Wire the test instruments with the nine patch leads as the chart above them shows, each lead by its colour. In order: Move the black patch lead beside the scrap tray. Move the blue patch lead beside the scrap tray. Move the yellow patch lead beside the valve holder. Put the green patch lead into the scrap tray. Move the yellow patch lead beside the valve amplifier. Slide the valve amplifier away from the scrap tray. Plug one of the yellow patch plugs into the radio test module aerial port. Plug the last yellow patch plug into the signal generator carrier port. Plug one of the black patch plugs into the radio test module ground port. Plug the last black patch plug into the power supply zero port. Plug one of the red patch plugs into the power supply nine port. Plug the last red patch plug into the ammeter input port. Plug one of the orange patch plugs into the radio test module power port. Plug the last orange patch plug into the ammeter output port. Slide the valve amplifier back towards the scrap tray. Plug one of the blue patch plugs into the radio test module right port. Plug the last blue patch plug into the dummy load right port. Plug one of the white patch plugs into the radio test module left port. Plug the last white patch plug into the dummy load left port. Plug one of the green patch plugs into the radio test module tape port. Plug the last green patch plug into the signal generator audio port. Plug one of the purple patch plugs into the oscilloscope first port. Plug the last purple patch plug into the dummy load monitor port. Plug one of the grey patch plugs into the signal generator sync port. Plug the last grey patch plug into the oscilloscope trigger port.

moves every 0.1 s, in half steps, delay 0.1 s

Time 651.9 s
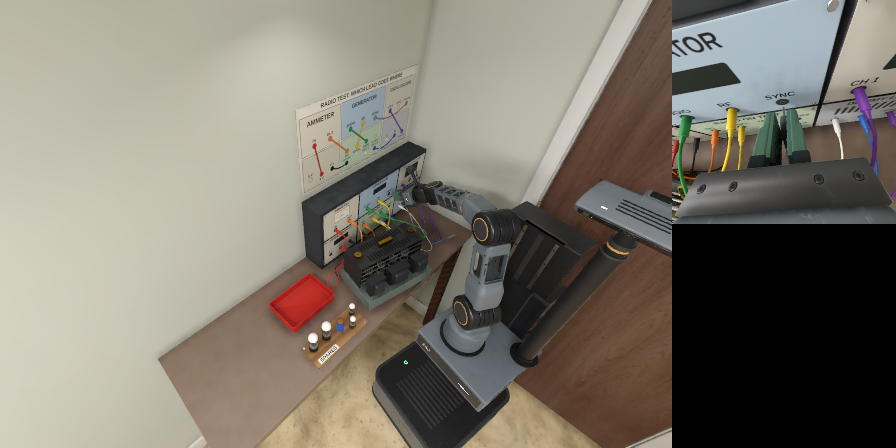C543 R566714526440553560571500570010e614657419

hold
R498500501499500498500
R495500503
R492500506
R493500507
R493500507
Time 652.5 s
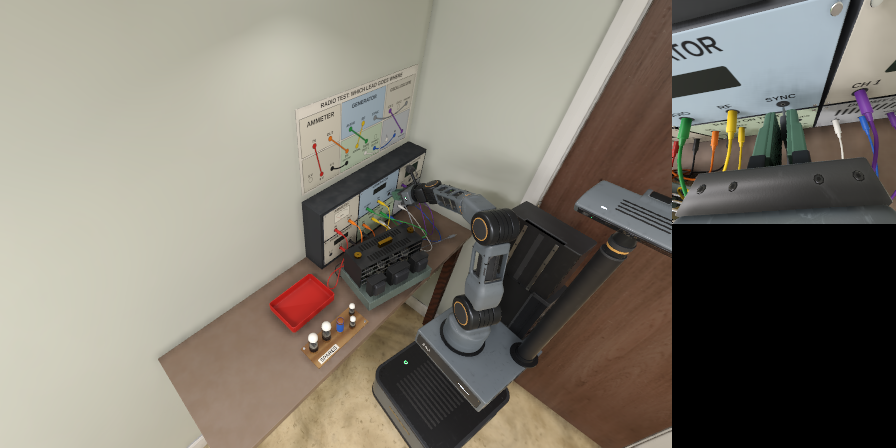C543 R565714527441554560571500570010e614657420

R491500508
hold
hold
hold
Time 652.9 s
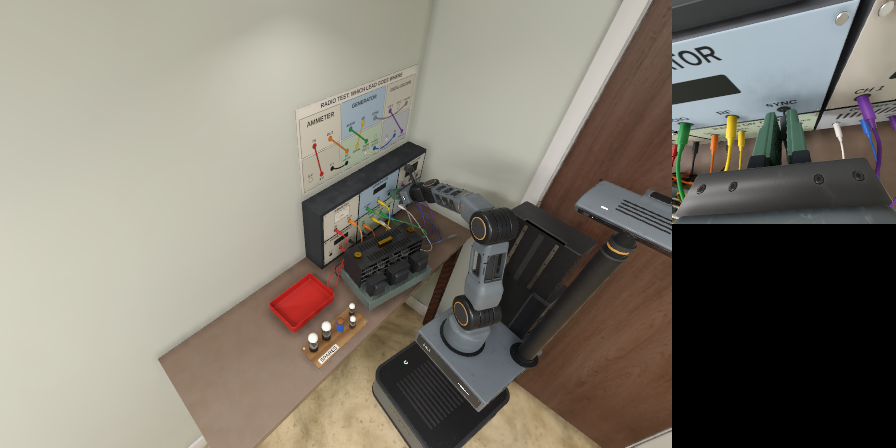C543 R564714528441554560571500570010e613658421

R494500506
R491500511
R486500514
R484500515
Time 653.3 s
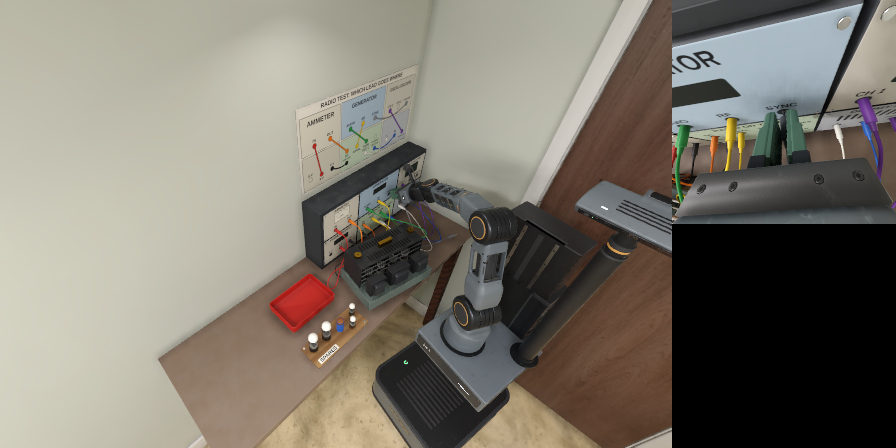C543 R563714529441555559571500570010e612658422

R480498520
R478498522
R482498519
R484498515
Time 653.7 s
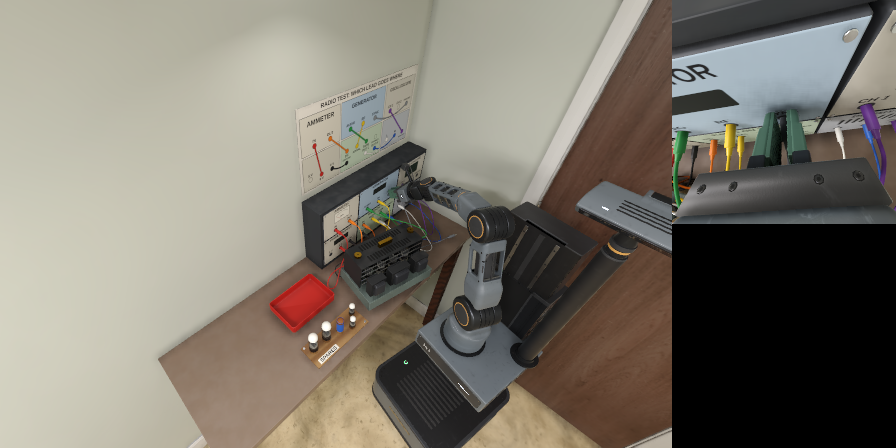C543 R562714530441555559571500570010e612659424

hold
hold
R493498507
R500498500503500501514
R502500499
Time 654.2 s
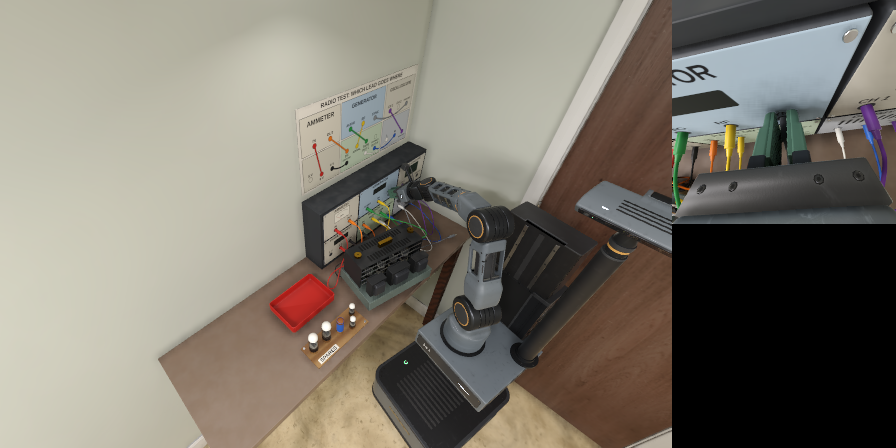C543 R562714530441555559571500570010e612658423

hold
hold
R502498499
hold
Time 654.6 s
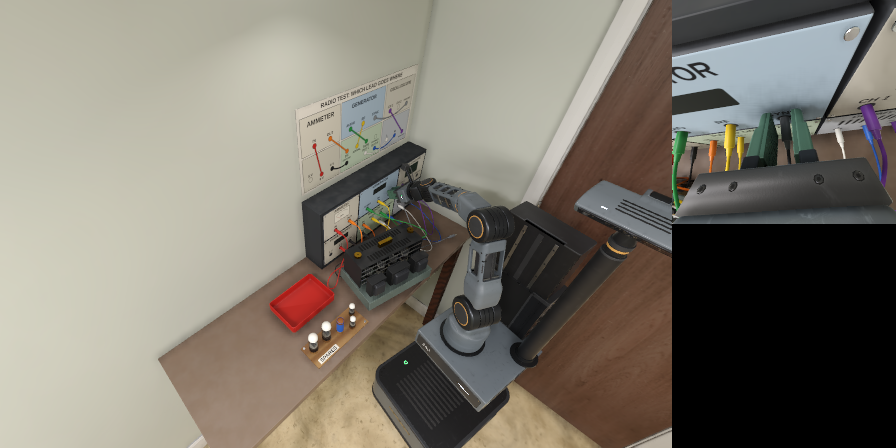C543 R562714530441555560571500570023e612658423

hold
hold
R502498499500500500517
R511486491501504502500
R523472480501508504500
